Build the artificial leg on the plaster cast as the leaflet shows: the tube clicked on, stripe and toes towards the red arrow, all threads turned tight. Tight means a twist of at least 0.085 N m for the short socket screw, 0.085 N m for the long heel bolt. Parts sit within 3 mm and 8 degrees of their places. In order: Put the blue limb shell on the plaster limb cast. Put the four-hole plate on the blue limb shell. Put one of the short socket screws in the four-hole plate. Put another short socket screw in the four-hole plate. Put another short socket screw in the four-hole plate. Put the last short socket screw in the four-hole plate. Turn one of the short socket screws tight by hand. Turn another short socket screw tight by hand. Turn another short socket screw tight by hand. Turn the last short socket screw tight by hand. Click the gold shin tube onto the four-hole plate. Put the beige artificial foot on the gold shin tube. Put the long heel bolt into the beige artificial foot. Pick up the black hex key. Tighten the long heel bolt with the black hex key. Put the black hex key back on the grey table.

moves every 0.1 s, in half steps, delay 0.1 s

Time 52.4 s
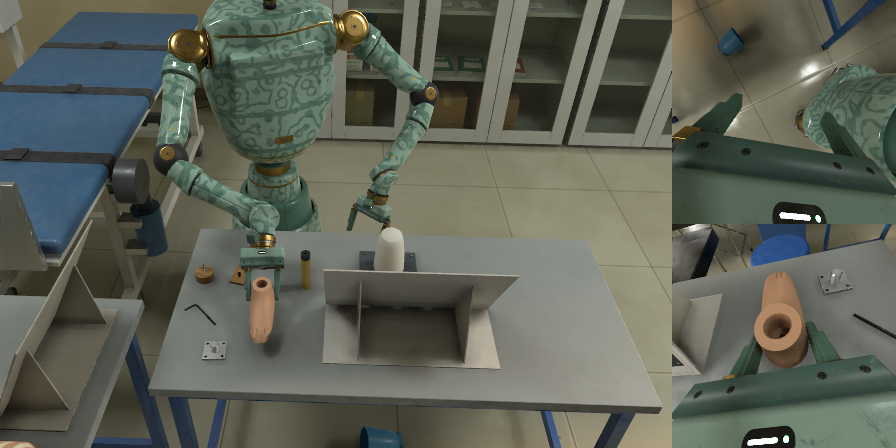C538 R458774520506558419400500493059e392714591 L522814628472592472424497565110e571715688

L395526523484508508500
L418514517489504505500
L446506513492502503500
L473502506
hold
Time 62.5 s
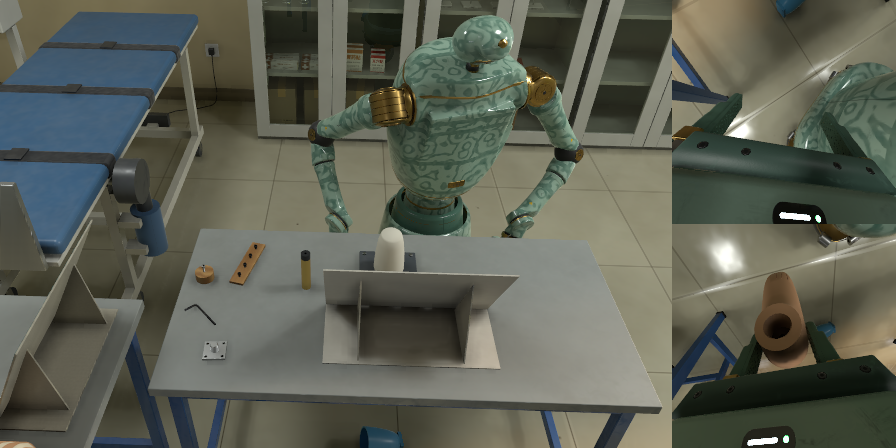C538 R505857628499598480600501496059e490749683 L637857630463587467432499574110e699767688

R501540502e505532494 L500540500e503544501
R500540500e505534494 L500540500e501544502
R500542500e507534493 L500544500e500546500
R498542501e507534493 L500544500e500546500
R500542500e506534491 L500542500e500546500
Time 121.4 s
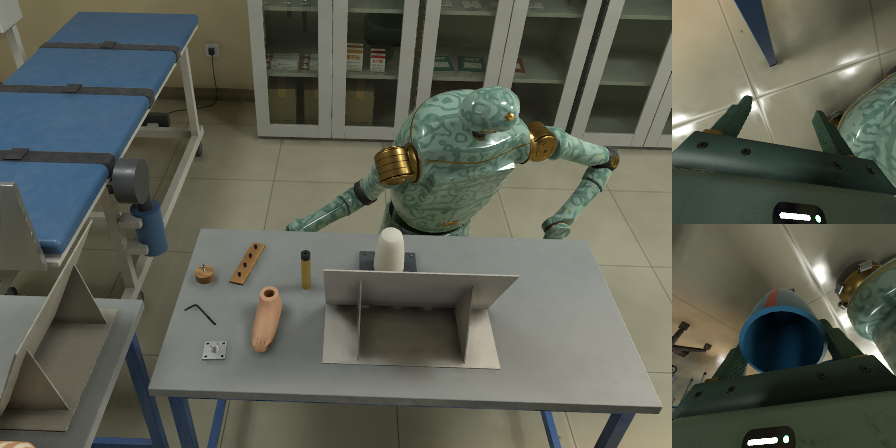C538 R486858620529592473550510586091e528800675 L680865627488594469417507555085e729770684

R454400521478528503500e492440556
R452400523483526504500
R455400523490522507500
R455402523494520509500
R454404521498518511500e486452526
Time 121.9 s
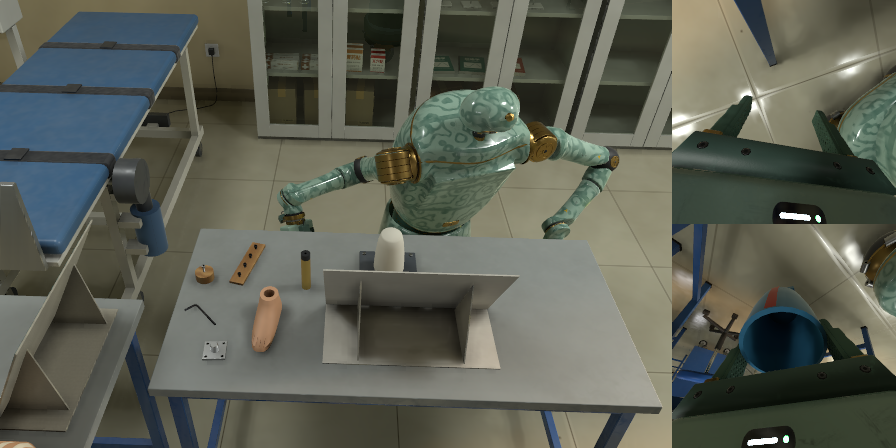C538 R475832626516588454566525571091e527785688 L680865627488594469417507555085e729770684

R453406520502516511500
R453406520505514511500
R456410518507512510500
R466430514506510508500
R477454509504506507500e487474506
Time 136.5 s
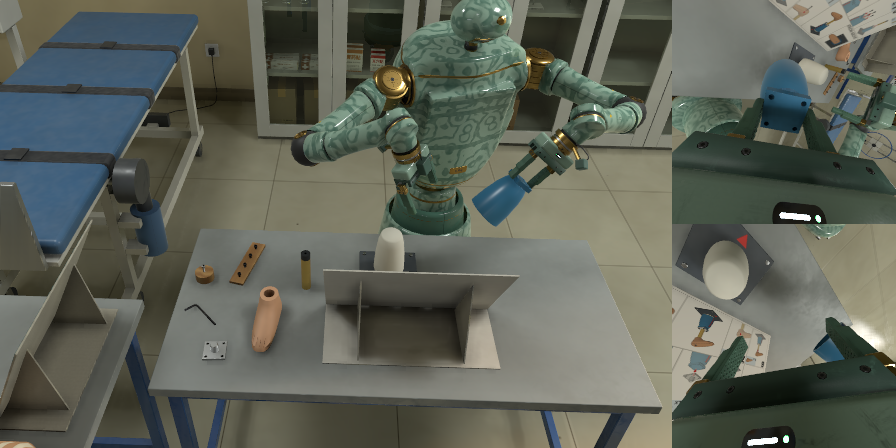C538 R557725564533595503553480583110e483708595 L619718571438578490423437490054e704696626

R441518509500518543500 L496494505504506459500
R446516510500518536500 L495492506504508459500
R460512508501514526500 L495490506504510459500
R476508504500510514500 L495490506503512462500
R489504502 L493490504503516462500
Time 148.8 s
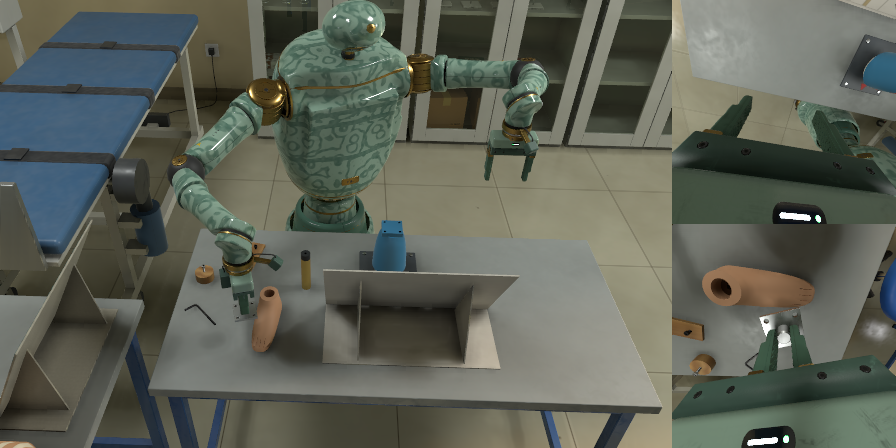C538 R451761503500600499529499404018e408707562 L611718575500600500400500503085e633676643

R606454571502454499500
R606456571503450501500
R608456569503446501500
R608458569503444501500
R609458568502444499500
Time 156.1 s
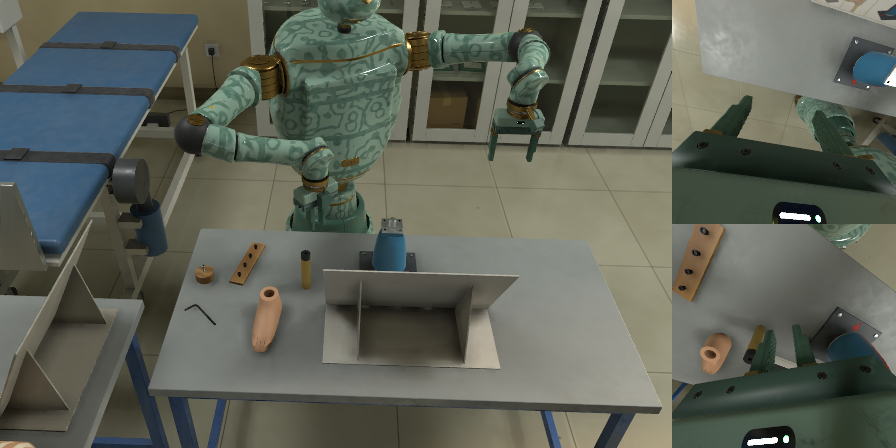C538 R486752567501600500573500568024e418677559 L611703575500600500400500503085e629656645

R387560529501446502500
R384556533501452502500
R384552535498460501500
R392546537498466501500
R405538535498472501500
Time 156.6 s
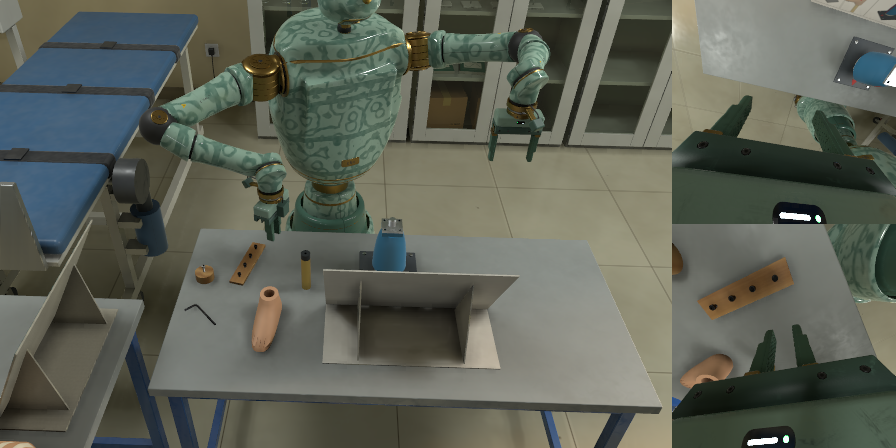C538 R456767575501600500538499592024e392683578 L611703575500600500400500503085e629656645

R435526525499482503500
R462516516501490502500
R486508507
hold
hold
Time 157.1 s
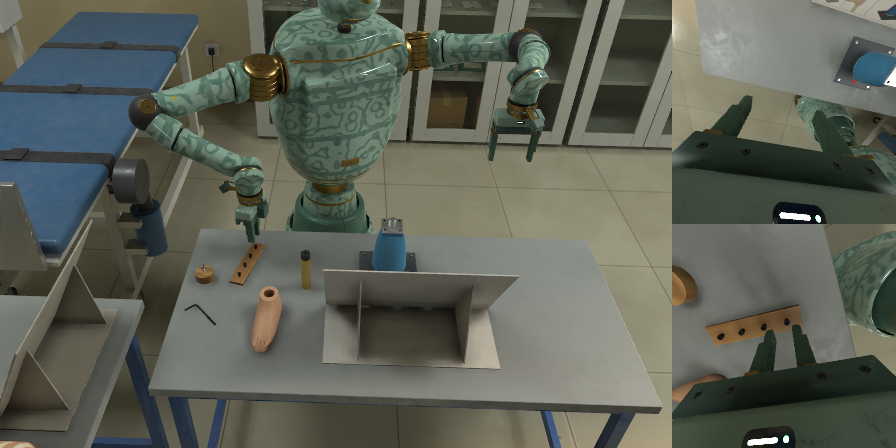C538 R445772580500600501527499596024e382681591 L611703575500600500400500503085e629656645

R500498500
R500500500
R499504503
R501512504
R501522504498500501500
R502530506
R502532506
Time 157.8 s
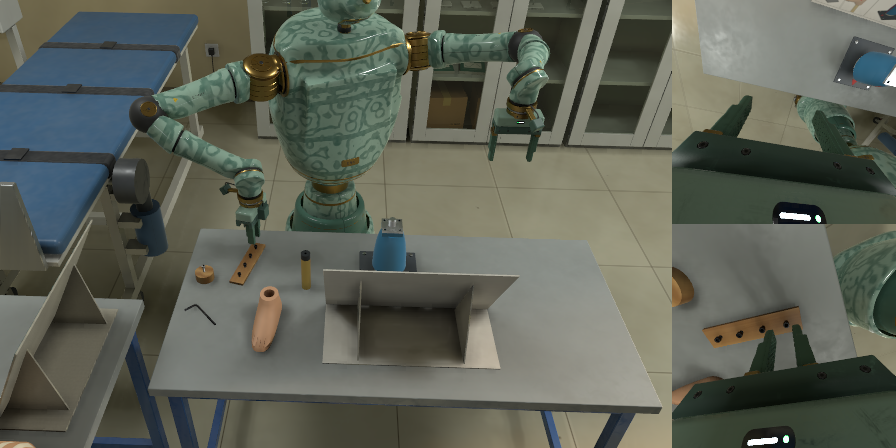C538 R445775581500600501527500596024e383682590 L611703575500600500400500503085e629656645

R502530503
R500522500499500498500
R500512500
R498504501
hold
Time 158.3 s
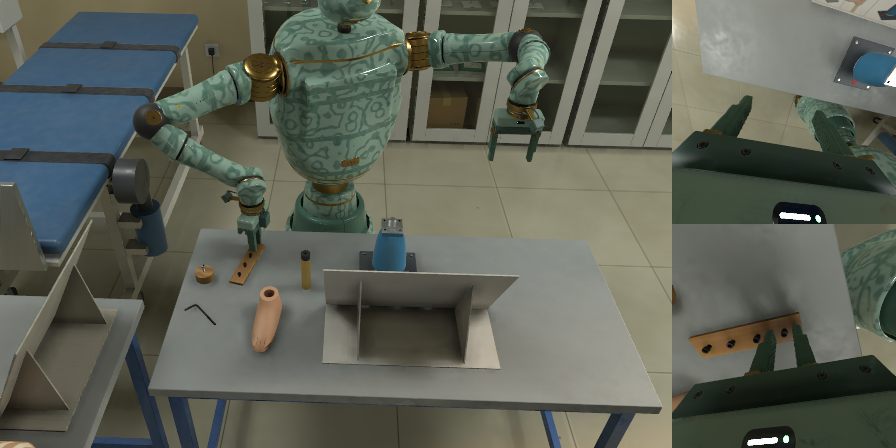C538 R445781581500600500527500596024e385684587 L611703575500600500400500503085e629656645

hold
R501500502500500500476
hold
hold
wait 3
R500490500
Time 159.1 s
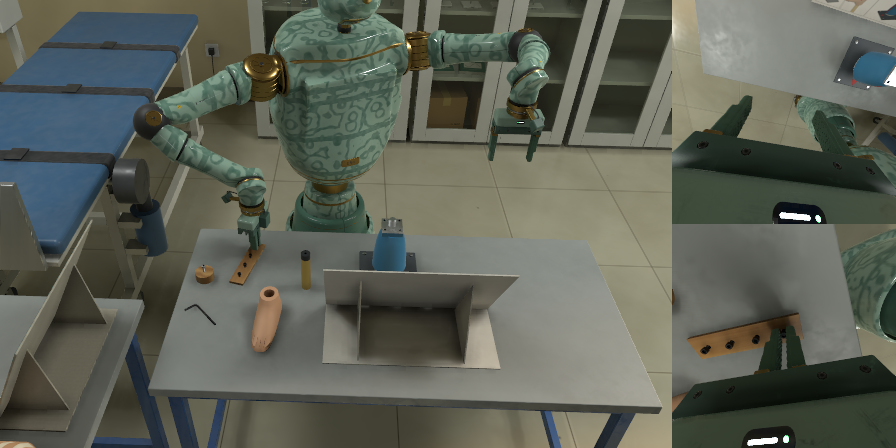C538 R445782581500600500527500596008e386685587 L611703575500600500400500503085e629656645

R500478500
R504460495500496500500
R513444487500488500500
R530426470500476500500
R547416456500462500500
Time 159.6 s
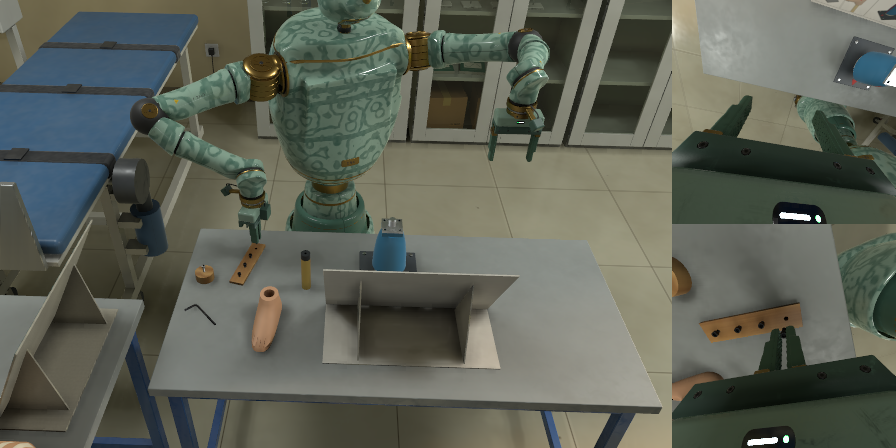C538 R447772579500600500521500598008e384682589 L611703575500600500400500503085e629656645

R565412446501448502500
R577414443501438502500e550484432
R588418445500426500500e564478423
R596422449500416500500
R602428457500408500500
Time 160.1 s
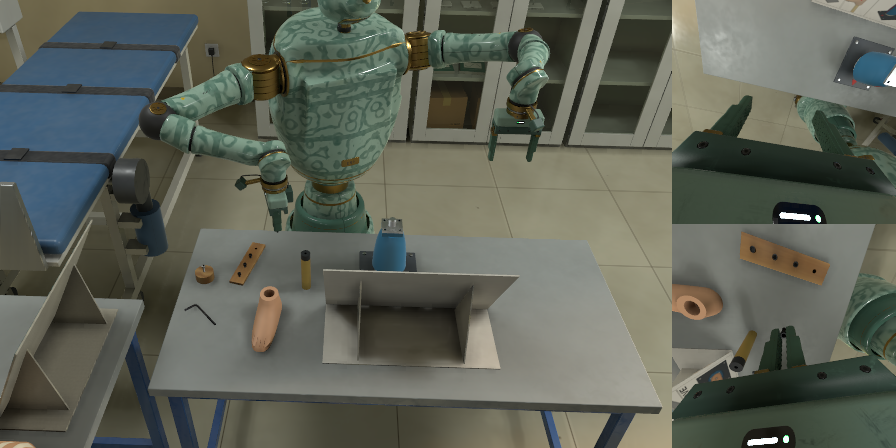C538 R465751565500600500467500595008e393678577 L611703575500600500400500503085e629656645

R609434465500402500500
R613444474499400498500
R619452482499400498500
R624460493497406499500
R626470504497412499500
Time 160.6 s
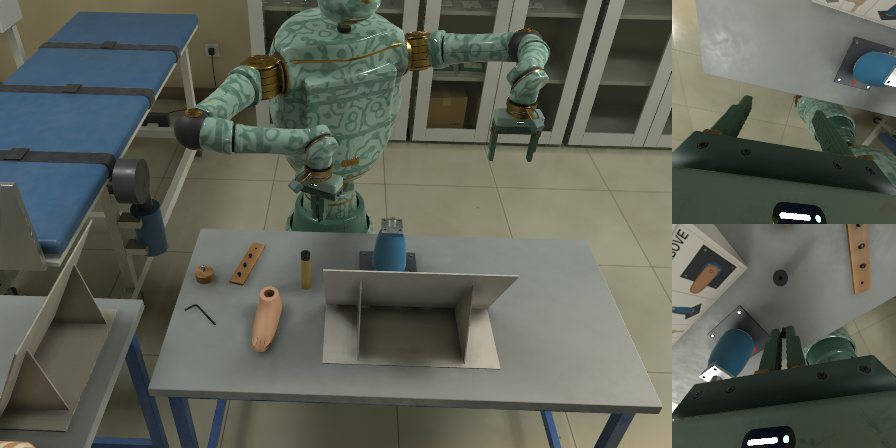C538 R494736558499600501406499535008e419673559 L611703575500600500400500503085e629656645

R627482513499422498500
R626492521499432498500
R616504528499446498500
R601514531499458498500
R569516523499472498500
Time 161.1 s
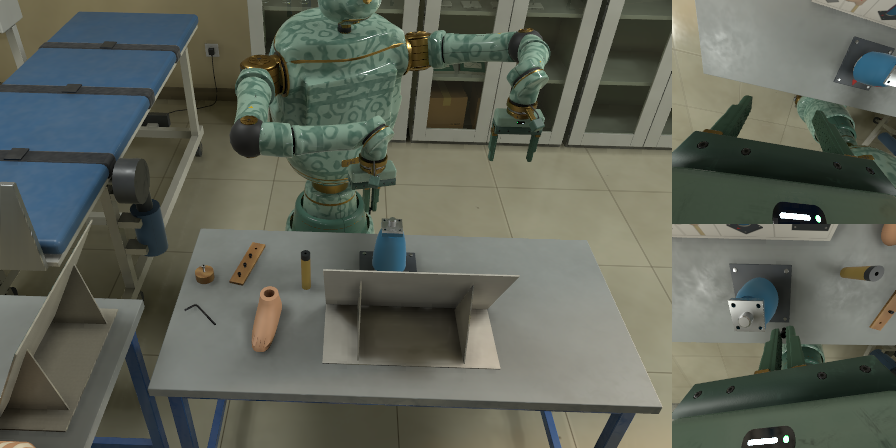C538 R526733563499600500404499474008e451674552 L611703575500600500400500503085e629656645

R539512515499484498500
R514506507
R502502503501498497500
hold
hold
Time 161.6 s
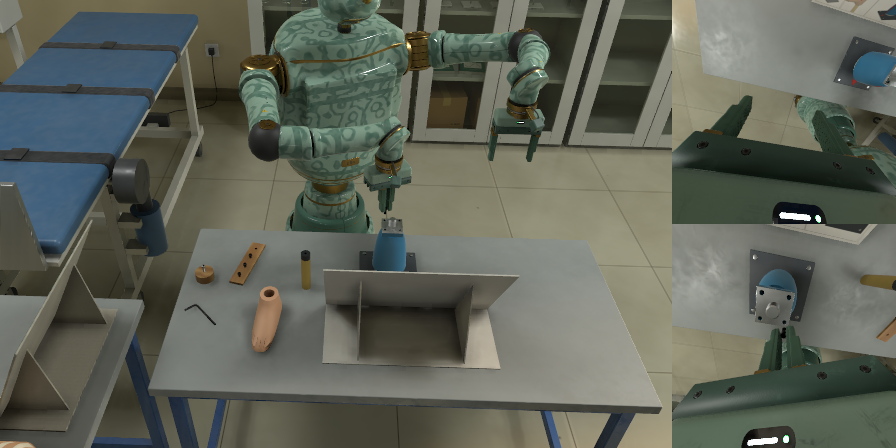C538 R534735565500600500407500463008e462677553 L611703575500600500400500503085e629656645

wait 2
R499504498
R501508497
R501514497
R501516497
R499516498
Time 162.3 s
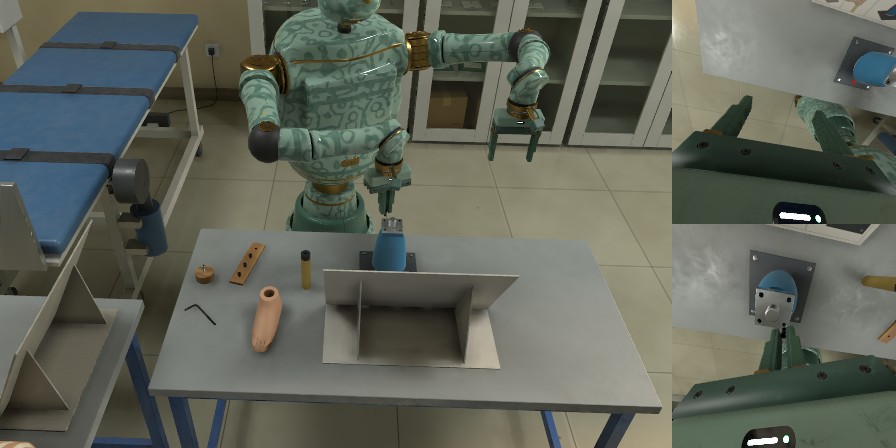C538 R534737565500600500407500463008e461679553 L611703575500600500400500503085e629656645

R499514498
R499510498
R500506500
R500504500498500501500
hold
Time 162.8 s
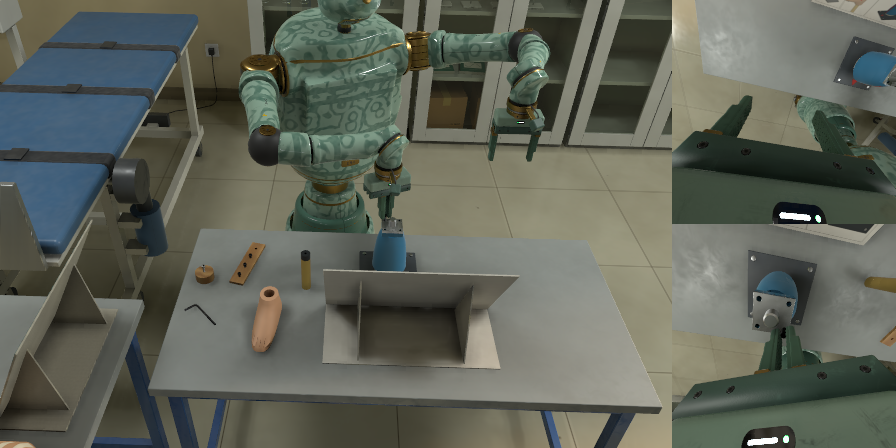C538 R534740564500600500407501463008e461681553 L611703575500600500400500503085e629656645

hold
R500500500
R498496501
R498486501
R499478503
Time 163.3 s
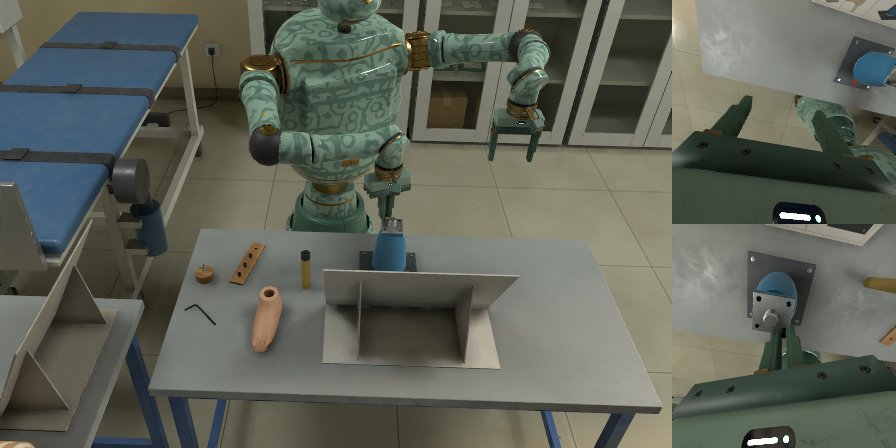C538 R534740564500600500407500463008e462680553 L611703575500600500400500503085e629656645

R501480502
R500486500
hold
hold
hold
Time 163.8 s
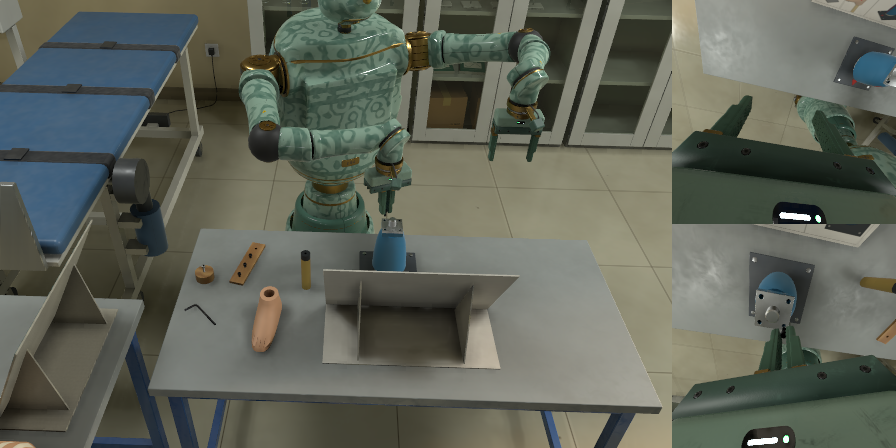C538 R534736564500600500407500463008e461678553 L611703575500600500400500503085e629656645

R499502503
R499506503
R499512503
R499516503
R499518503
R499516503
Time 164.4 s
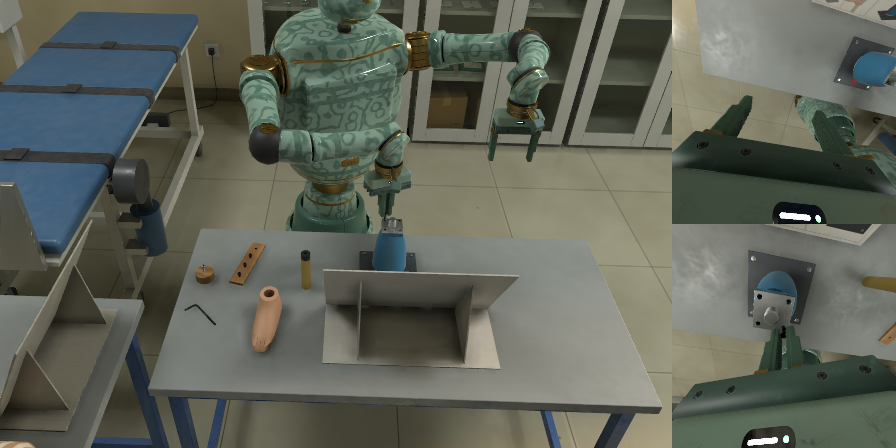C538 R534739565500600500407500463008e462679553 L611703575500600500400500503085e629656645

R498510501
R498506501
hold
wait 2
R500502500
R500506500
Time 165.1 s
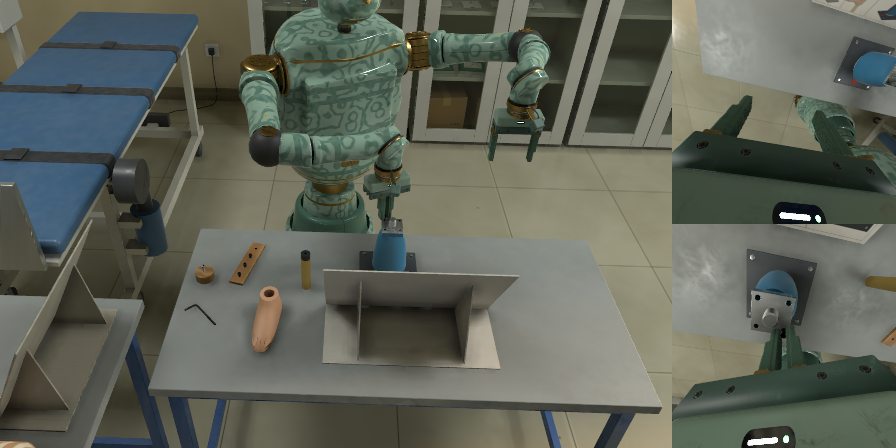C538 R534741565500600500407500463008e461681553 L611703575500600500400500503085e629656645

R500510500
R498510501
hold
hold
hold
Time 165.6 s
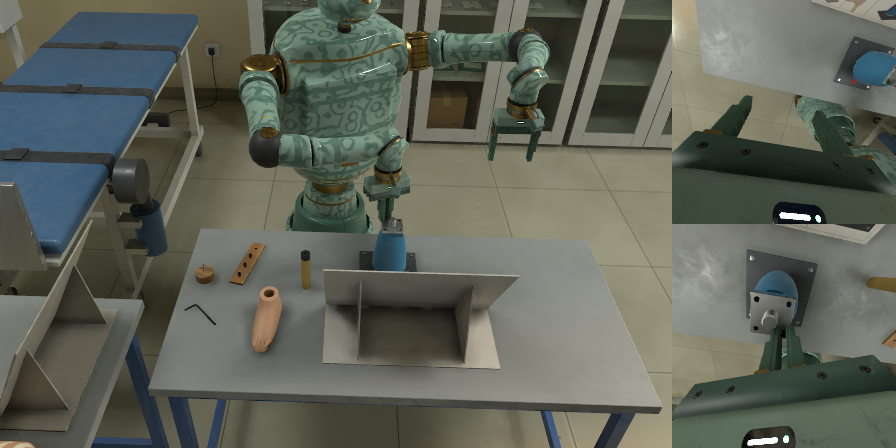C538 R534743565500600500407500463008e461682553 L611703575500600500400500503085e629656645

R498506501500500500510
R498506501500500500509
hold
hold
R501492502
R501484502
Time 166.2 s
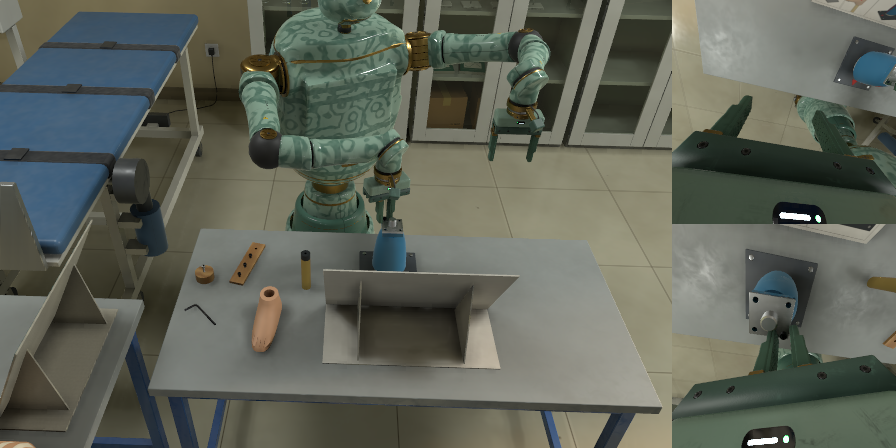C538 R534744565500600500407500463017e461683553 L611703575500600500400500503085e629656645

R497470502
R491456501500502500500
R472454497500508500507
R446468495502514499500
R415490492502520499500
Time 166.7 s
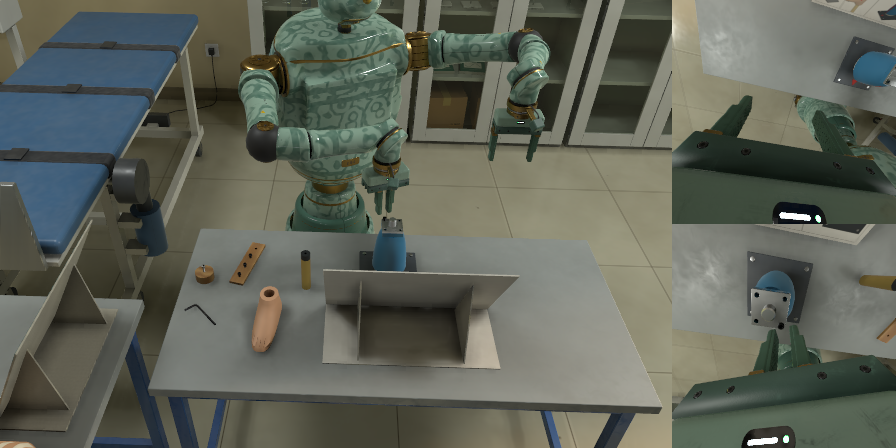C538 R531736565500600499406500465017e459677553 L611703575500600500400500503085e629656645

R391510489501526502500
R378526491501534502500
R375536493501540502500
R376542495501546502500
R375546498501550502500
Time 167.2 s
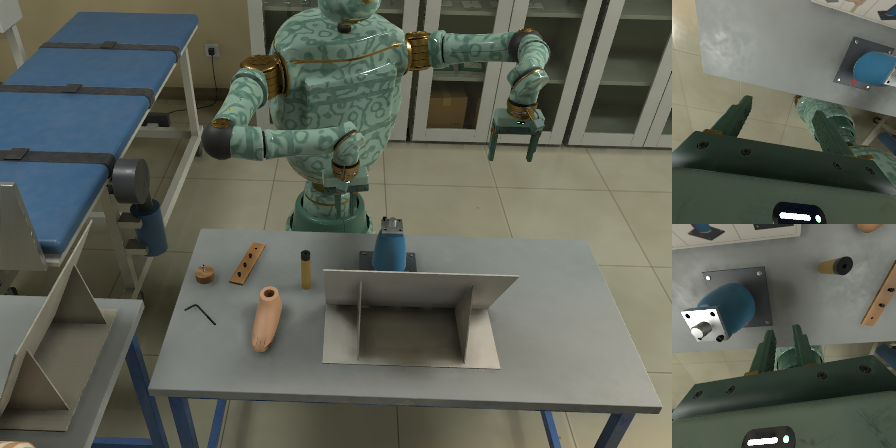C538 R504738562501600500400501491024e431677554 L611703575500600500400500503085e629656645

R375548501501554502500
R377548504500556500500
R379548507500554500500
R380550512501550502500
R383554519501546502500
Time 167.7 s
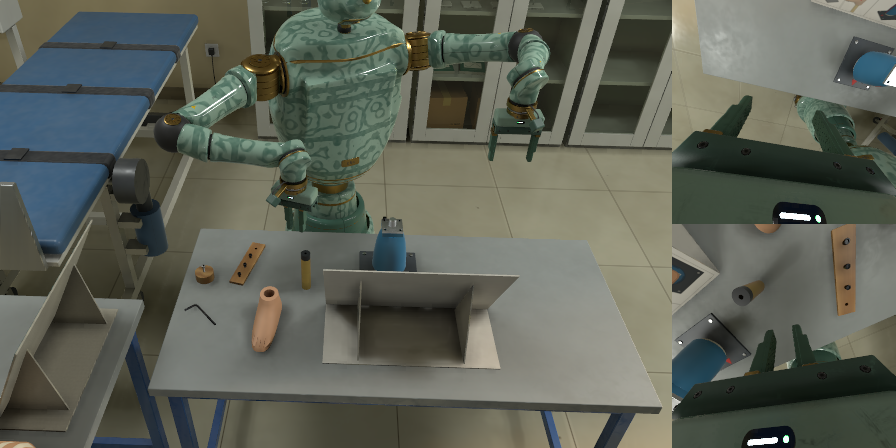C538 R473751562501600500407501537024e401681570 L611703575500600500400500503085e629656645

R388556528499540503500
R400558531498534501500
R420562535498526501500
R446556532500520500500
R471542522501512502500
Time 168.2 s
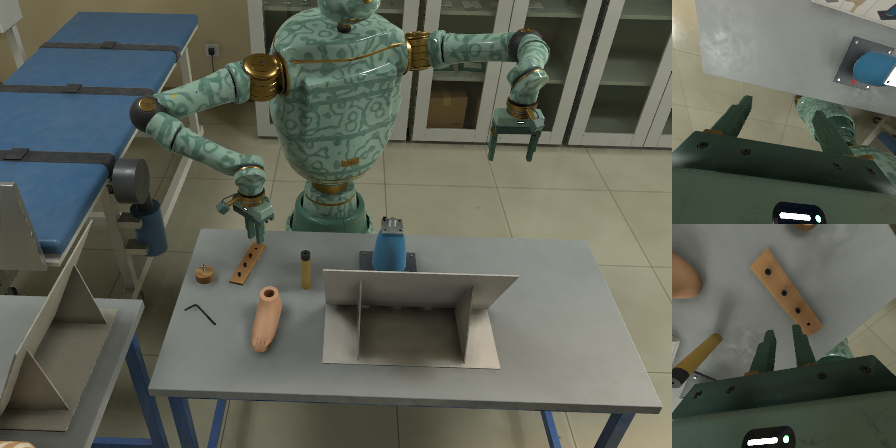C538 R446766569500600500425500567024e383680590 L611703575500600500400500503085e629656645

R488524511500506500500
R498510504
hold
hold
hold
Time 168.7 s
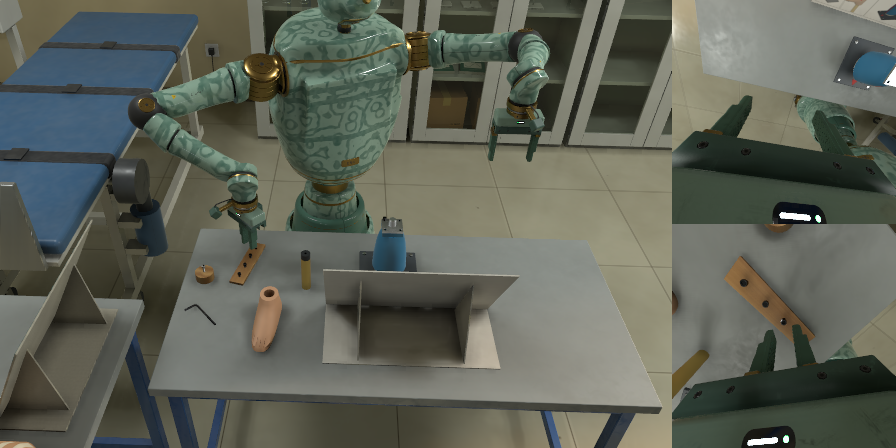C538 R443772572501600500430500571024e382680591 L611703575500600500400500503085e629656645

R500508500
R500520500
R499534498499500503500
R499540498
R500534500
R500522500
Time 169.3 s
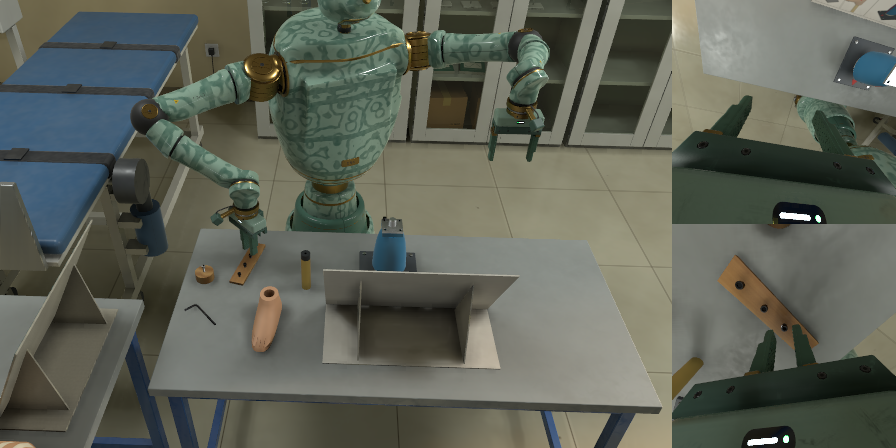C538 R442778572499600500430500571024e384683588 L611703575500600500400500503085e629656645

R498510501
hold
hold
hold
R500498500500500500476
hold
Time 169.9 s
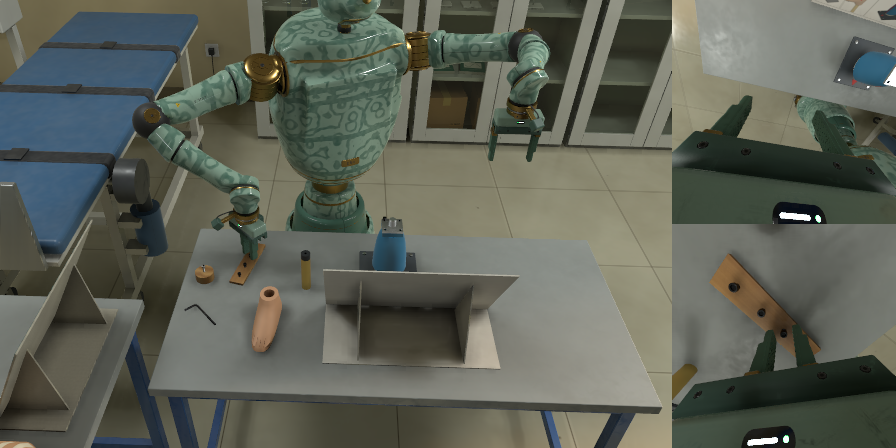C538 R442781572499600500430500571024e385684587 L611703575500600500400500503085e629656645

hold
R500500500
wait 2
R501490502
R503478501
R511460498500496500500
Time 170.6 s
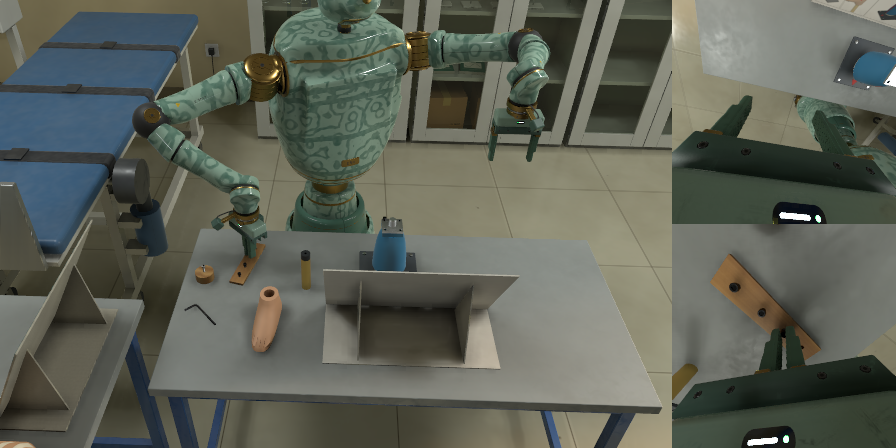C538 R443781572499600500430500571007e385684588 L611703575500600500400500503085e629656645

R523446494500488500500
R553434488500474500500
R581430481502462499500e537500448
R603430474503450501500
R613430471500438500500
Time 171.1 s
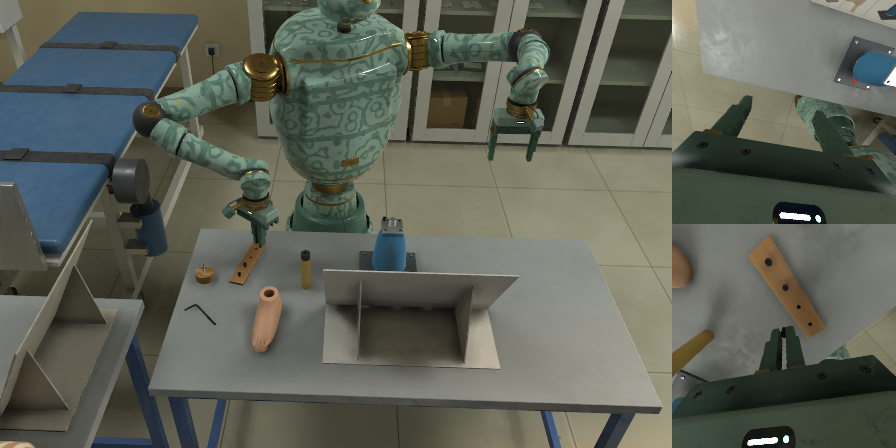C538 R453766569500600500419500558007e387683584 L611703575500600500400500503085e629656645

R618434475500424500500
R618436475500416500500
R621438476500406500500
R623440474500400500500
R624444476499398498500
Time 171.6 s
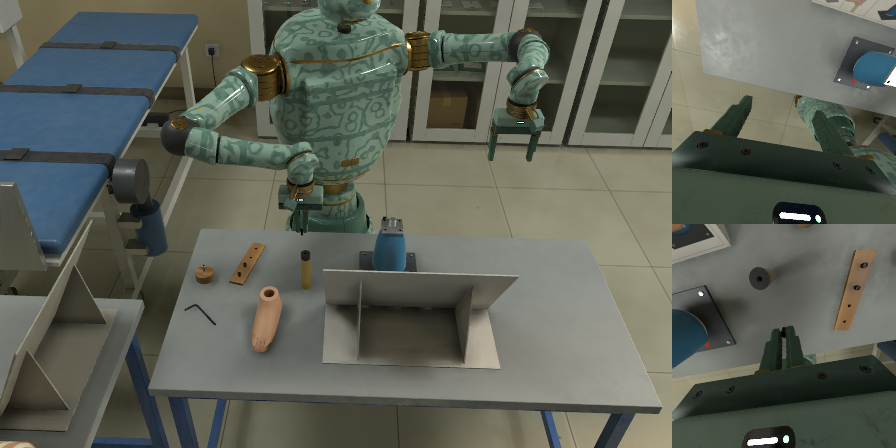C538 R482750562499600500400499492007e411681563 L611703575500600500400500503085e629656645

R624446479499400498500
R625450481499406498500
R626454482499412498500
R628462486499424498500
R626470489499434498500
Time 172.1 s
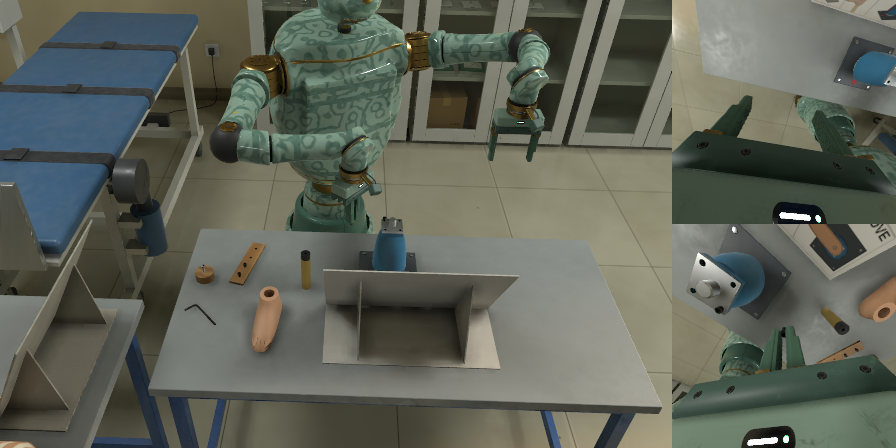C538 R515736556499600500442500418007e442678552 L611703575500600500400500503085e629656645

R612490494499448498500
R591508496499460498500
R557518498498476497500
R528518498498486497500
R506512498
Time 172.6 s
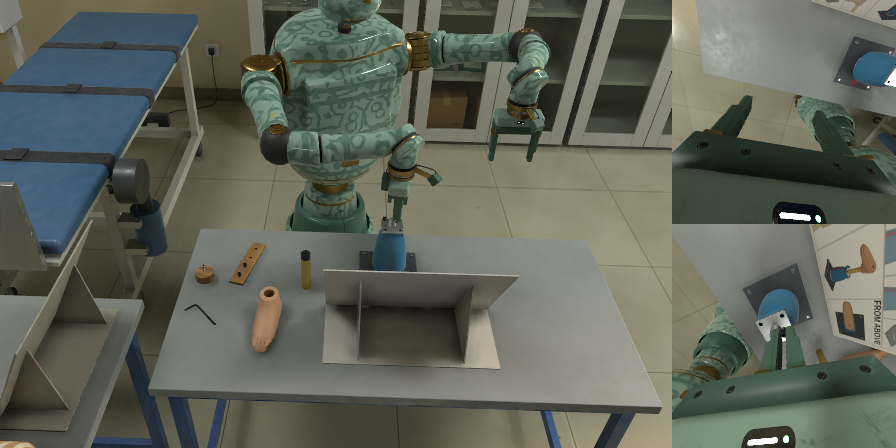C538 R541735555499600501483501401007e468681555 L611703575500600500400500503085e629656645

R500506500
hold
hold
R500504500
R502506499
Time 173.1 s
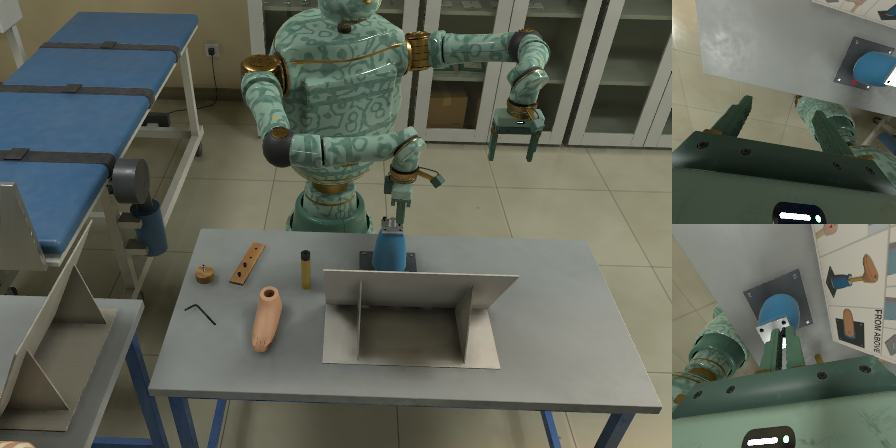C538 R543736555501600500485500401007e469683555 L611703575500600500400500503085e629656645

R503512498
R504516499
R501516502
R498514501
R499510498
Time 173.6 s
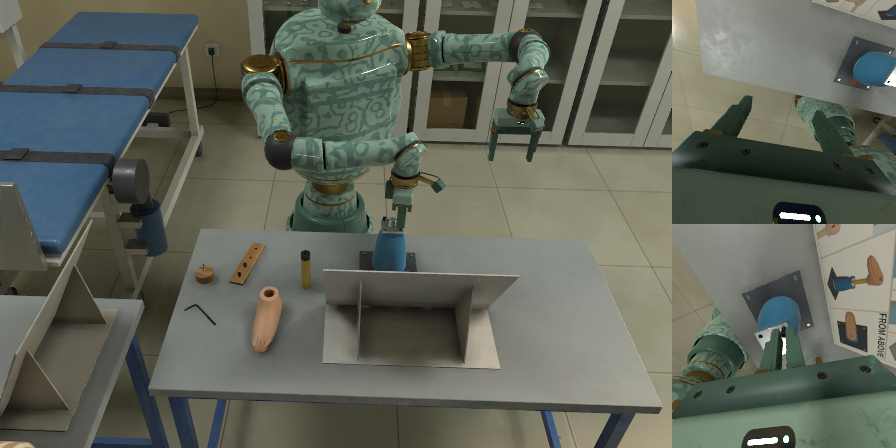C538 R543740555500600500485500401007e470685555 L611703575500600500400500503085e629656645

R500506500
hold
hold
hold
R498502501
R498506501
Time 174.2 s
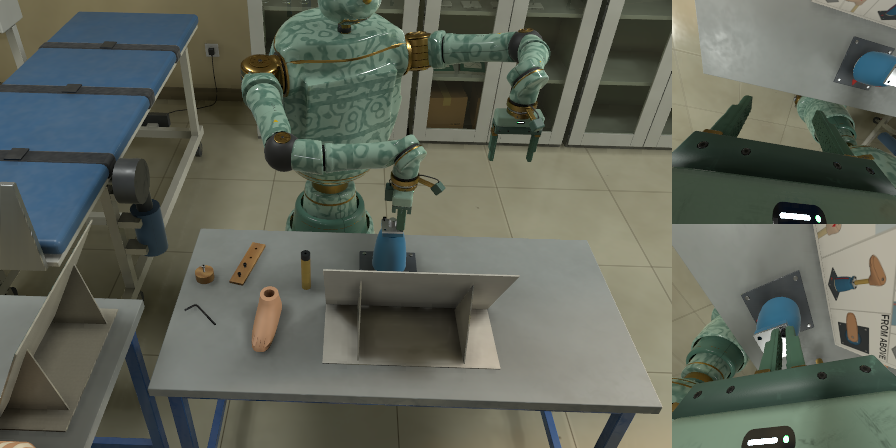C538 R543741555501600500485500401007e470686556 L611703575500600500400500503085e629656645

R500510500
R500510500
hold
R498508501500506500500
R498508501500532500500
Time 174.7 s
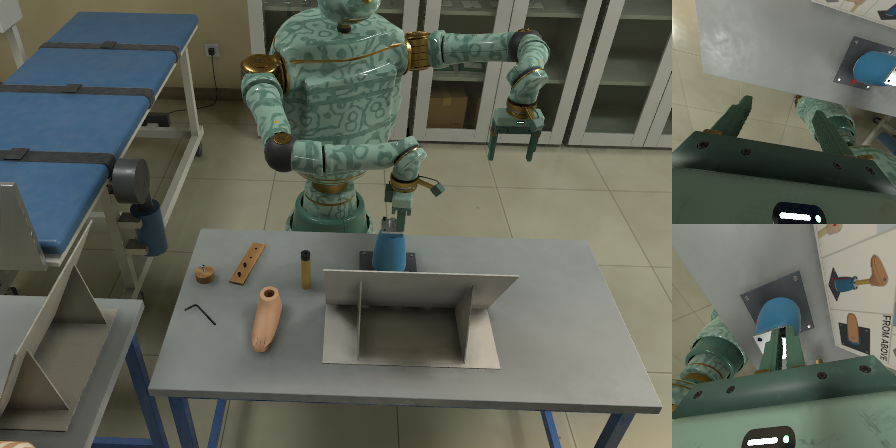C538 R543742555501600500485500401007e470687556 L611703575500600500400500503085e629656645

R498506501500562500500
R500506500501592502500
R500506500501612502500
R501506502500622500500
R501506502502622499500e502468499
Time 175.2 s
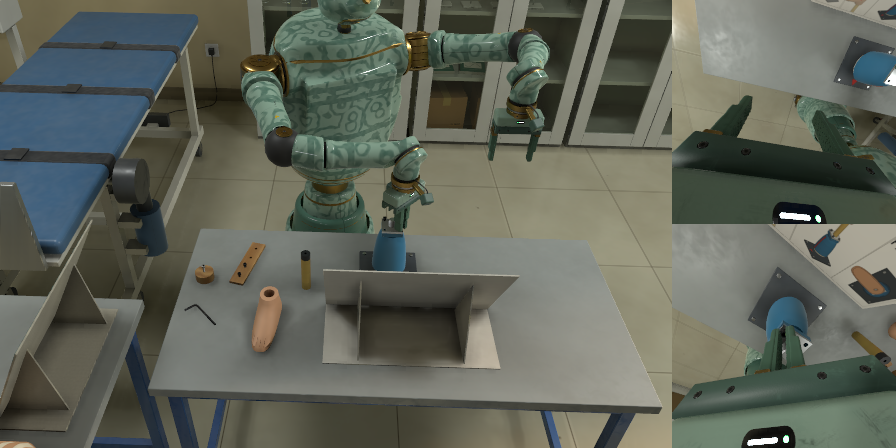C538 R543742555500600500424500435007e471683555 L611703575500600500400500503085e629656645

R501506502502622499500
R501506502502622499500
R501504502502622499500
R501504502502622499500
R501504502502622499500
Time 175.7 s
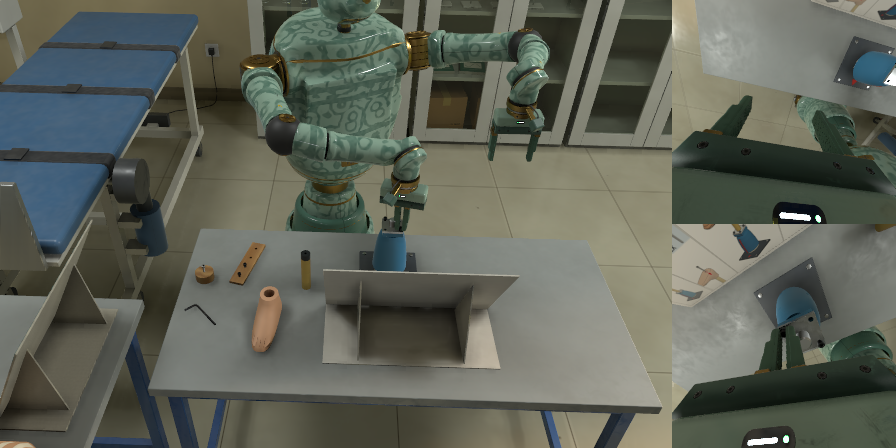C538 R543742555500600500407500538007e471675555 L611703575500600500400500503085e629656645

R501504502502624499500
R503504501502624499500e509462506
R503502501502622499500
R503502501502622499500
R503502501502622499500
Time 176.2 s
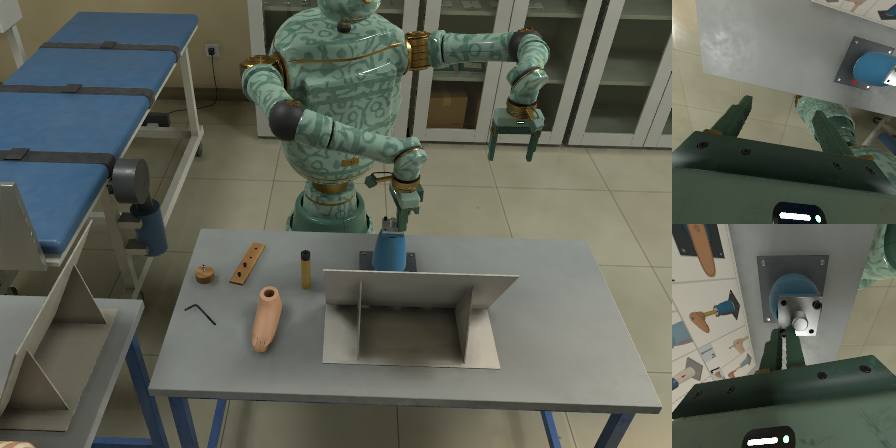C538 R543743555499600500491500600007e474666556 L611703575500600500400500503085e629656645

R503502501501622497500
R503502501501622497500
R503500501502622496500e515460514
R503500501503620498500
R503500501502606499500e510484508
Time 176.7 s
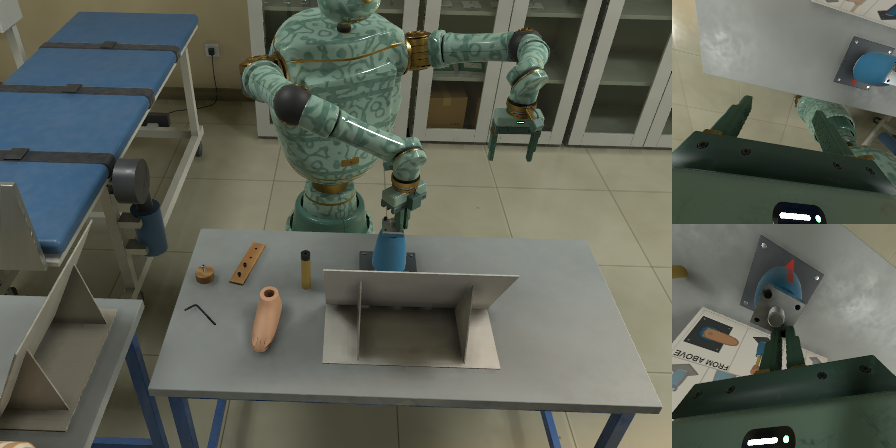C538 R543743555500600500584500554007e477657559 L611703575500600500400500503085e629656645

R503500501501584497500
R503500501501550497500
hold
hold
hold
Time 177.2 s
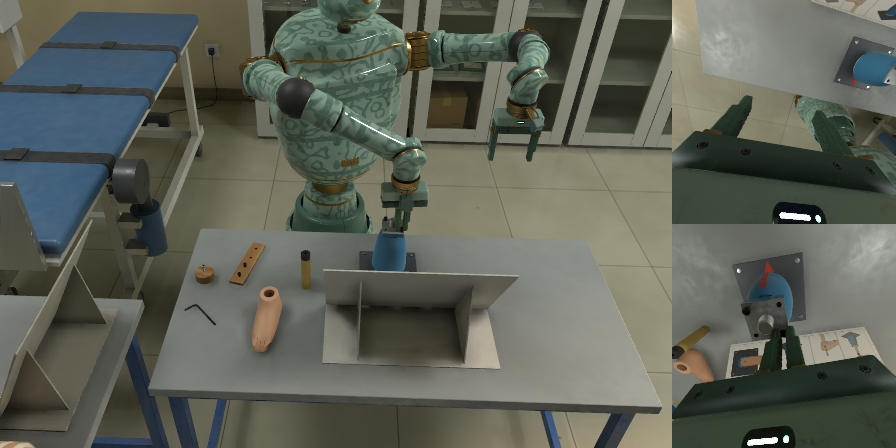C538 R543743555499600500600501506007e479654561 L611703575500600500400500503085e629656645

R503500501501500497510
hold
R501500502500500500500
hold
hold
